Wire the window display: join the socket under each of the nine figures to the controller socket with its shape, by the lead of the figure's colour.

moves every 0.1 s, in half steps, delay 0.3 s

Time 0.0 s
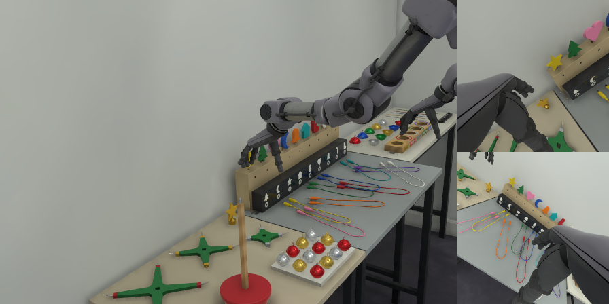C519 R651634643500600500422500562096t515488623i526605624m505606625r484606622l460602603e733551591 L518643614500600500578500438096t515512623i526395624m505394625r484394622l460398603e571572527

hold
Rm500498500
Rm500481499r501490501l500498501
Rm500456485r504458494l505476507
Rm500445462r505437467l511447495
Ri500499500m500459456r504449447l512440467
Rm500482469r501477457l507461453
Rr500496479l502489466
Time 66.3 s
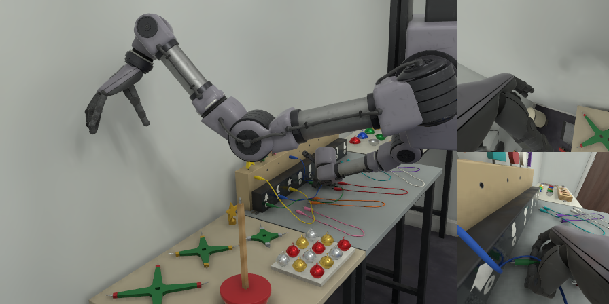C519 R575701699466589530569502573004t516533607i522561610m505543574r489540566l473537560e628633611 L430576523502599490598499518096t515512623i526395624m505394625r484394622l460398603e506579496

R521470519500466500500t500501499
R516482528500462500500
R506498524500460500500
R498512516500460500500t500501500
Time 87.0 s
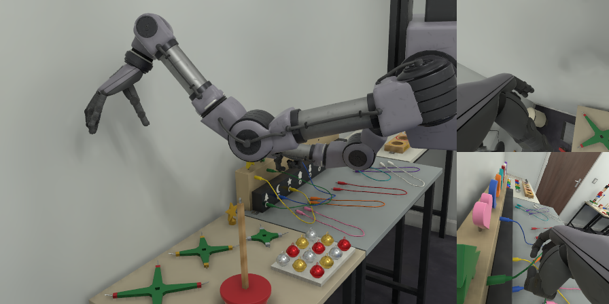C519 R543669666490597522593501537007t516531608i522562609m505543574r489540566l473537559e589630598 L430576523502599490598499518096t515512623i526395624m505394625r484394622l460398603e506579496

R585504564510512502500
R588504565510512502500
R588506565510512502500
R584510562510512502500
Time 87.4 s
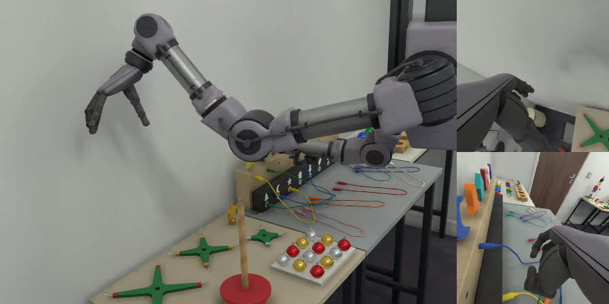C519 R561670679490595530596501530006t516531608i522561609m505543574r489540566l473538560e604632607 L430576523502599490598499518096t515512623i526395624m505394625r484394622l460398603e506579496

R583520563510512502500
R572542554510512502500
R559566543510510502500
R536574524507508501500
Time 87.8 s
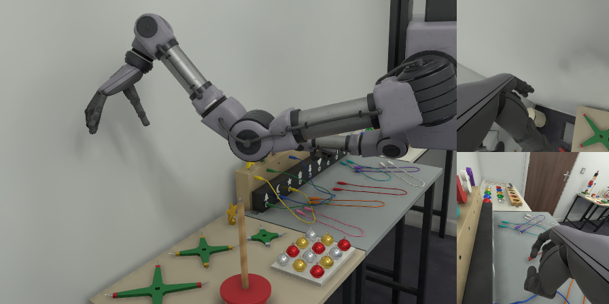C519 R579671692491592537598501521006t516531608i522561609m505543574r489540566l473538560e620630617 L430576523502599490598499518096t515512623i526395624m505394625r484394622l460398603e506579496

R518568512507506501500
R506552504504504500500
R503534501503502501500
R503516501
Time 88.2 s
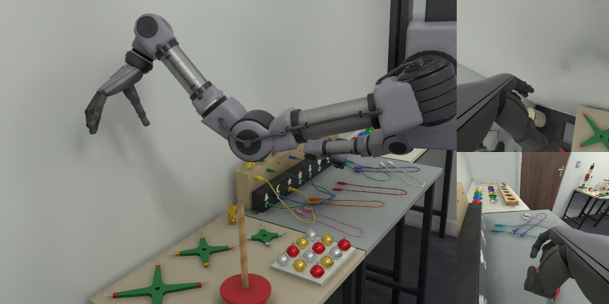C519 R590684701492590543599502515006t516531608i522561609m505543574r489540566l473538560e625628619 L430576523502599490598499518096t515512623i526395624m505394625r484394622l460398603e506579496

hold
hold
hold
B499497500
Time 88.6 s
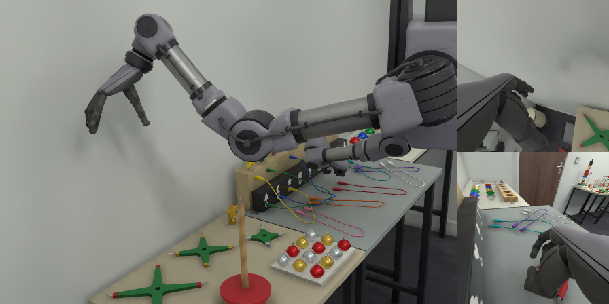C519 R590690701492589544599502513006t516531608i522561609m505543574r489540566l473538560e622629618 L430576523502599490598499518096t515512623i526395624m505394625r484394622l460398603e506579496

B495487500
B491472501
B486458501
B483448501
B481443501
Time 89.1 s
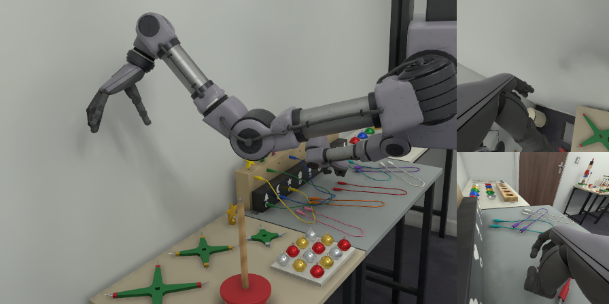C519 R592690703492589544599502513006t516531608i522561609m505543574r489540566l473538560e623629619 L432576525502599490598500518096t515512623i526395624m505394625r484394622l460398603e507579497

B482442502
B482445502
B485452501
B488464500
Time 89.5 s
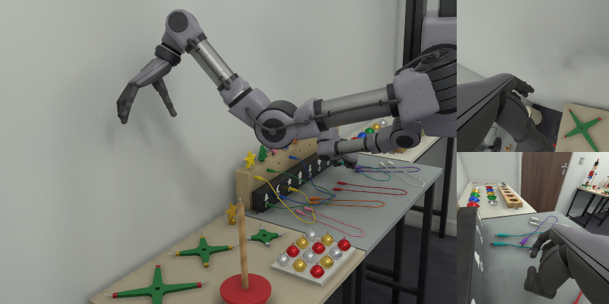C519 R606690721492589544599502514006t516531608i522561609m505543574r489540566l473538560e636629635 L446576543502599490598499518096t515512623i526395624m505394625r484394622l460398603e520579513

B493479500
hold
hold
R496502495
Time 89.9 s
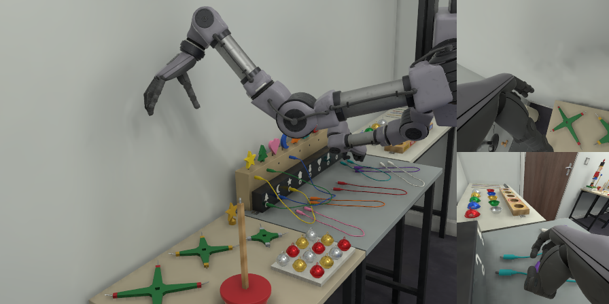C519 R618689737492589545599502514006t516531608i522561609m505543574r489540566l473538560e649629652 L459576558502599490598499518096t515512623i526395624m505394625r484394622l460398603e533579529

hold
hold
hold
hold
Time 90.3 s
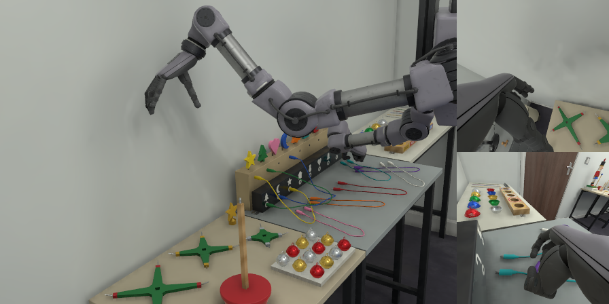C519 R617690736492589544599502514006t516531608i522561609m505543574r489540566l473538560e650629653 L458576557502599490598500518096t515512623i526395624m505394625r484394622l460398603e534579530

R495512509
R491526519
R484538528
R483542533
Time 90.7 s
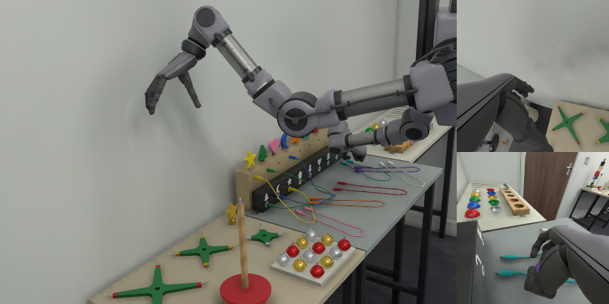C519 R618690737492589544599502514006t516531608i522561609m505543574r489540566l473538560e650629653 L459576558502599490598499518096t515512623i526395624m505394625r484394622l460398603e534579530

R487538527
R492528516
R494518507
R496512502500498500500
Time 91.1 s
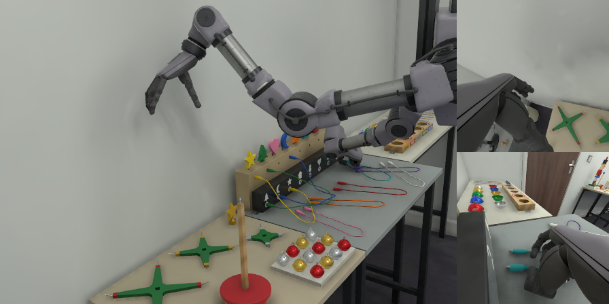C519 R615698743492589544599502514006t516531608i522561609m505543574r489540566l473538560e638627655 L459576558502599490598500518096t515512623i526395624m505394625r484394622l460398603e534579531

R498512496
hold
hold
hold
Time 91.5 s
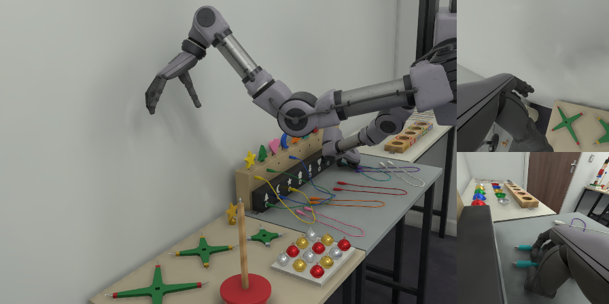C519 R614701745492589544599502515006t516531608i522561609m505543574r489540566l473538560e630624656 L459576558502599490598500518096t515512623i526395624m505394625r484394622l460398603e534579531

Ri500499500
R502506499t499503501i499496500
R502508499t499504501
Ri499495500
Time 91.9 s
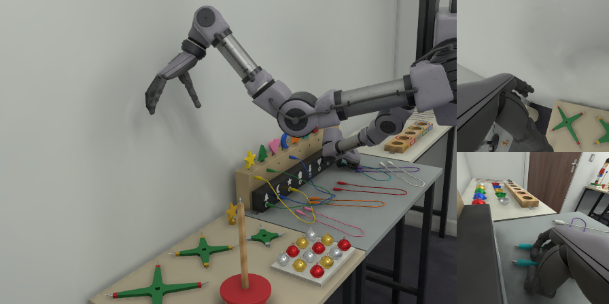C519 R614701744492589544599502515006t516532607i522561609m505543574r489540566l473538560e630624656 L459576558502599490598499518096t515512623i526395624m505394625r484394622l460398603e534579531

Ri500495500
Ri500495500
Rt500500501i500498499
Rt500503499i500496497m500500498r500500498l500500498
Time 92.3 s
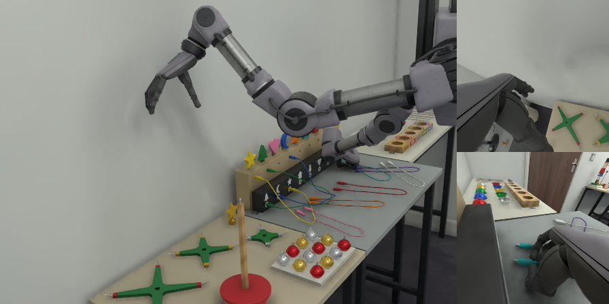C519 R613701745491589544599502515000t516535607i522557610m505543574r489540566l473538560e629623656 L458576558502599490598500518096t515512623i526395624m505394625r484394622l460398603e534579530

Rt500506498i499494496m500500497r500500497
Rm500500497l500500497
Rm500500497r500500497
Rm500500497r500500497l500500498
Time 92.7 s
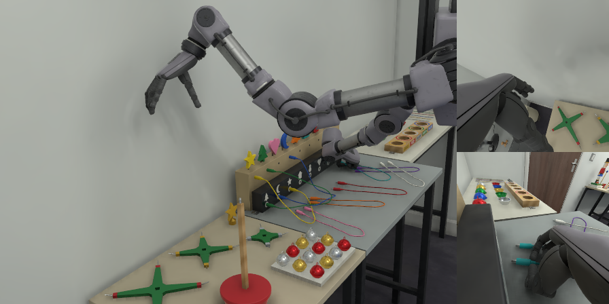C519 R613701745491589544599502515000t516534607i522554609m505543573r489540565l473538559e630624656 L459576558502599490598500518096t515512623i526395624m505394625r484394622l460398603e534579530

Rm500500497l500500498
Rt501507498i500493496m500500497r500500497l500500498
R507500495t501511496i499490494m500500497l500500498
R507490495m500500497r500501497l500501498
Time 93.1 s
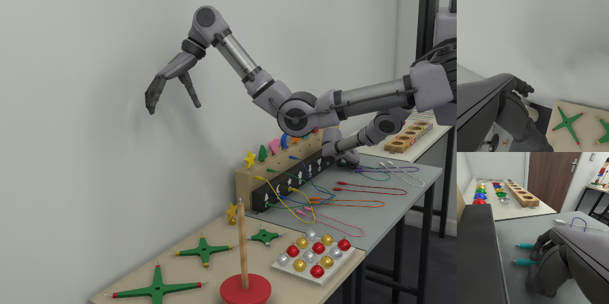C519 R613701745491589544599502515000t516534607i522554609m505543569r489540561l473538556e629623656 L459576558502599490598500518096t515512623i526395624m505394625r484394622l460398603e534579531

R502470495499500498500t501512496i499489494m500500497l500501498
R496448495497498499500t502506498i500493496r500501498l500501498
R490428491496494500500t502505499i500495497m500501498r500501498l500501498
R487418484493492499500t502506498i499493496
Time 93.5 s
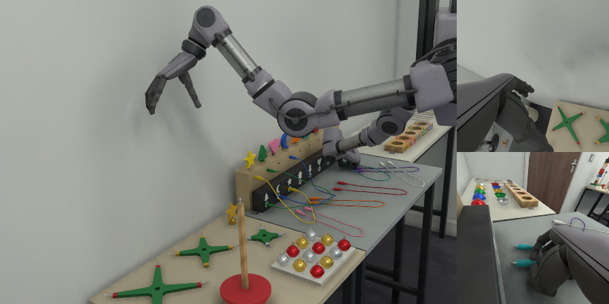C519 R614700744492589544599502515000t514537606i521552608m505543565r488541558l473538553e631624656 L459576558502599490598499518096t515512623i526395624m505394625r484394622l460398603e534579531

R477408471493492499500t502508497i499492495m500501499r500501499l500501499
R467408457493494499500t502509496i499490494m500501499
R452428438493494499500t503510496i499489494
R441456421492492497500
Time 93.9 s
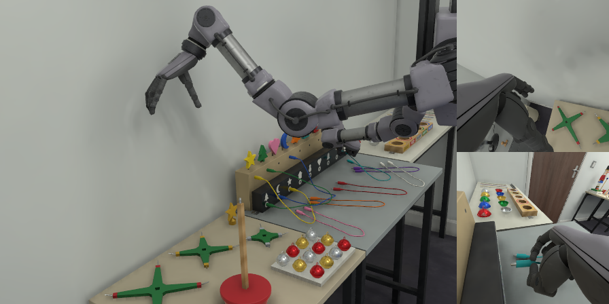C519 R612685741491591541598502519000t514537607i521552609m505544563r488542556l472539551e642627656 L459576558503599490598499518096t515512623i526395624m505394625r484394622l460398603e534579531

R433482407492492497500t503511496
R430494404493494499500i499489493
R433500407493494499500
R431500407493492499500
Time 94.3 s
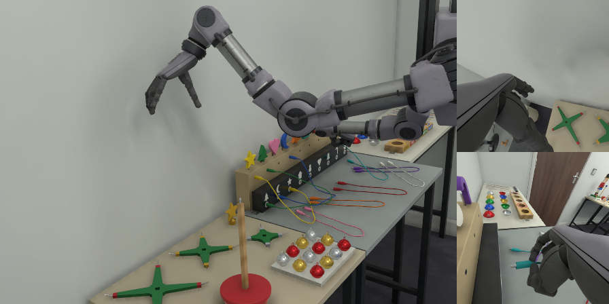C519 R601672727490593536597501524000t514538607i521551609m505545562r488543556l472540551e645629653 L459576558502599490598499518096t515512623i526395624m505394625r484394622l460398603e534579531

R433502407493492499500
R431506407493492499500t504510496i499490494
R433524413493492499500t503506497i499493496
R436546425493494499500t503505498i499494497
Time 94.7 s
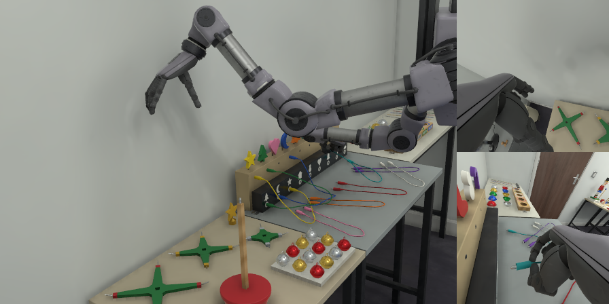C519 R588672708489595531596501529000t513538608i521551610m505545562r488543556l472540551e635634640 L459576558502599490598499518096t515512623i526395624m505394625r484394622l460398603e534579531

R450568447493494499500
R462582470493492499500
R478578488493492499500i499493496
R484562494495494498500t503508497i499492495
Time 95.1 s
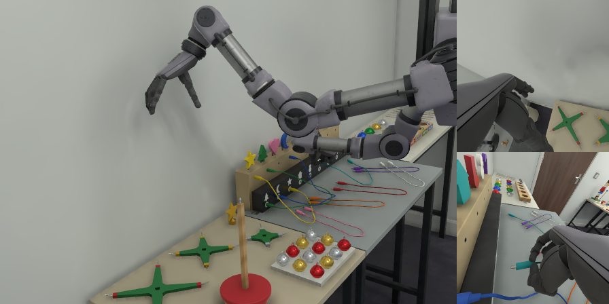C519 R574678690489596525594502533000t513538608i521552610m505545562r488543556l472540551e624635627 L459576558502599490598500518096t515512623i526395624m505394625r484394622l460398603e534579531

R488546496496494500500t503509496i499491494
R490532498496496502500t503510495i499490493
R496518500496498502500t503509496i499491494
R498510501498498501500t503506498i500494496
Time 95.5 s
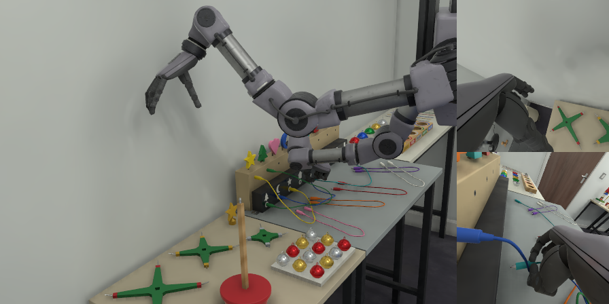C519 R569693687490597521593501538000t513538608i521552610m505545562r488543556l472540551e618633624 L459576558502599490598500518096t515512623i526395624m505394625r484394622l460398603e534579531

R500504500
hold
hold
hold
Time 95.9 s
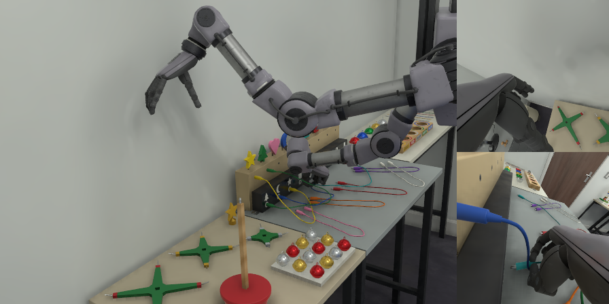C519 R568696687489598519592503540000t513538608i521552610m505545562r488543556l472540551e616632624 L459576558502599490598499518096t515512623i526395624m505394625r484394622l460398603e534579531

R497500503505504507500
R493502505512508514500
R493502505516510517500
R493500503514510518500
R492500506509506511500
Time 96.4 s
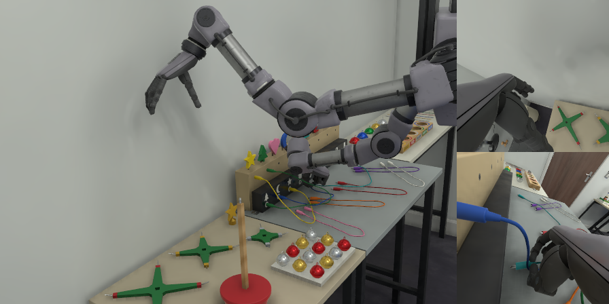C519 R568696687488597520592504539000t513537609i521552610m505545562r488543556l472540551e617633624 L459576558502599490598499518096t515512623i526395624m505394625r484394622l460398603e534579531

R490500508
R489500509
R489500511
R484496513
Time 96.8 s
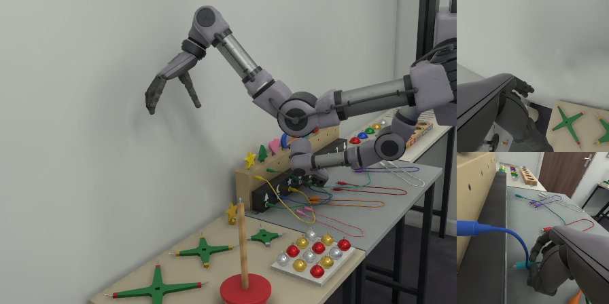C519 R566697689479593530594511534000t513537609i521552610m505545562r488543556l472540551e619634622 L459576558502599490598499518096t515512623i526395624m505394625r484394622l460398603e534579531

R475492517t503507496i499492495
R469490519501500502500t504508496i499491494
R468488522t504508496i499489493
R468486522t505508497i499488493
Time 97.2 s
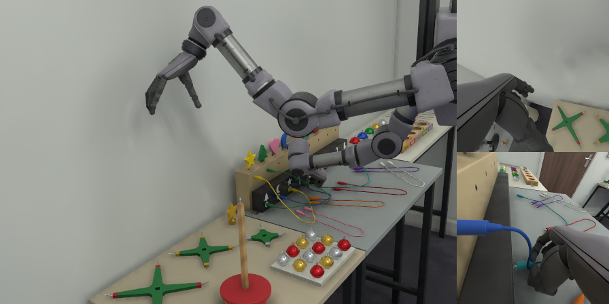C519 R565697690479593530594510534000t513538608i521552610m505545562r488543556l472540551e616632624 L459576557503599490598499518096t515512623i526395624m505394625r484394622l460398603e534579531

R466486523t505508496i499486492
hold
R475490517
R488494507
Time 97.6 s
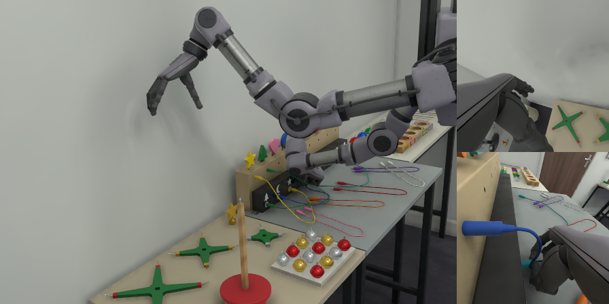C519 R563697692480593530594510533000t511541606i521554610m505545562r488543556l472540551e613630626 L459577557503599490598499518096t515512623i526395624m505394625r484394622l460398603e535579531

R504498498
R506500498
hold
Ri499488492
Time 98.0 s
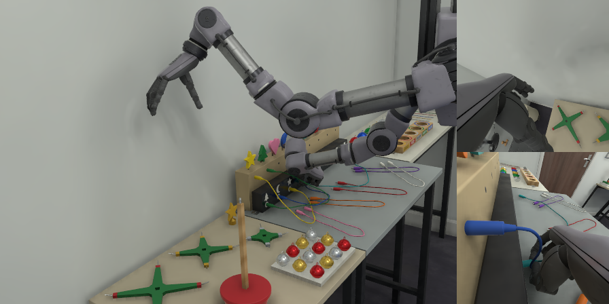C519 R563697691479593530594510533000t512541606i521554610m505545562r488543556l472540551e613631625 L459577557503599490598499518096t515512623i526395624m505394625r484394622l460398603e534579531

Rt504505498i499491495
Rt504504499i500493496
hold
hold
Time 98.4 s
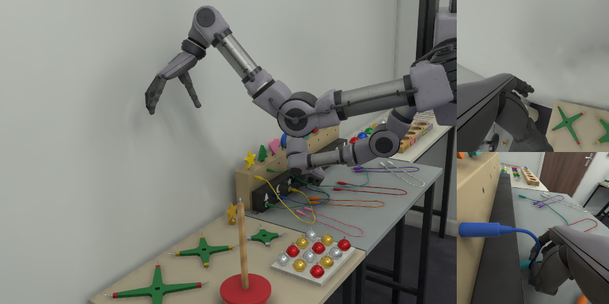C519 R563696691478593530594511534000t512540607i521553610m505545562r488543556l472540551e615632625 L459576558502599490598499518096t515512623i526395624m505394625r484394622l460398603e534579531

R497502499
hold
hold
Rt503506497i499492495
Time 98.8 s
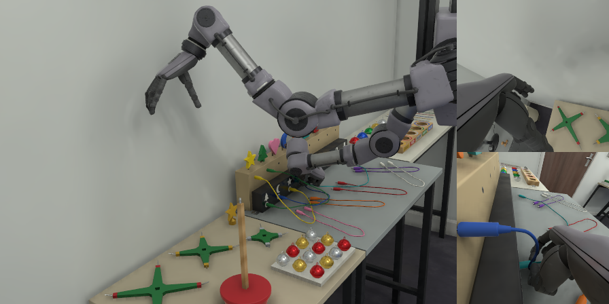C519 R563697691478593530594511534000t513539608i521552611m505545562r488543556l472540551e616632625 L459576558502599490598499518096t515512623i526395624m505394625r484394622l460398603e534579531

Rt503507497i499491494
R501500497t503506497i499492495m500500501r500500501l500500501
R503500497t503500499i500499497m500499505r500499504l500499504
R510498492t503495500i501506498m500497508r500497507l500499504
R518498486t502493501i501509499m500499507r500499506l501498506
R528488480t501494501i501509501m500500506r500499506l500499506
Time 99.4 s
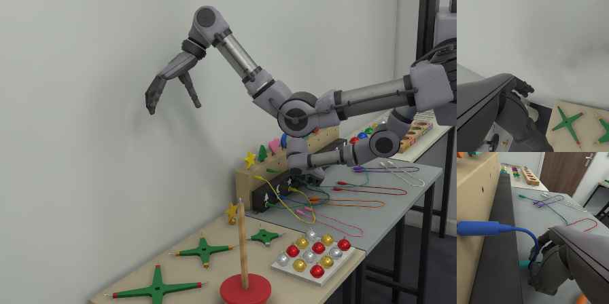C519 R563697691478593530594511534000t513539608i521552611m505545563r488543556l472540551e616632624 L459576558502599490598499518096t515512623i526395624m505394625r484394622l460398603e534579531

R533474475502502499500i500505501m500501505r500500504l500499504
R533452480502504499500t500499500i500501500
R526428494502506499500
R526414515504506498500
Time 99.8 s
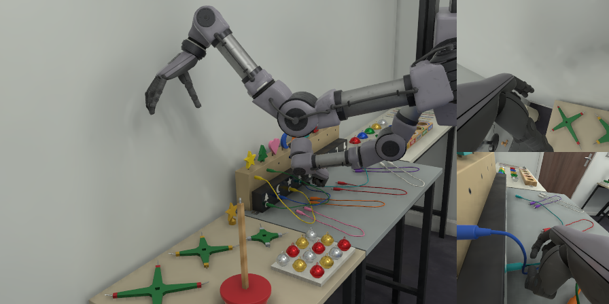C519 R567695688478593530594511534006t515532609i522561610m505543572r489541564l473538559e620634622 L459576558502599490598499518096t515512623i526395624m505394625r484394622l460398603e534579531

R535416537503506497500
R551438555503506497500
R562466570503506497500
R569488577503506497500
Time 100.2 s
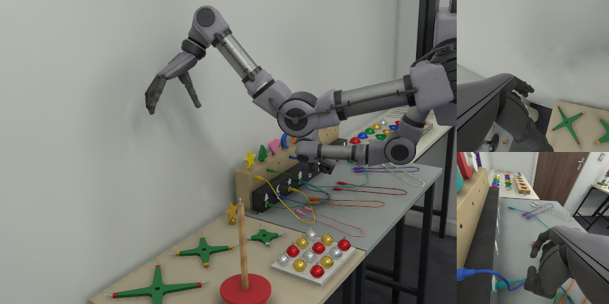C519 R573680688480592533595510530007t515531608i522562609m505544574r489540566l473538559e626637620 L459576558502599490598499518096t515512623i526395624m505394625r484394622l460398603e534579530

R572496580504506498500
R572498580504506498500
R572500578504506498500
R571500577503504497500
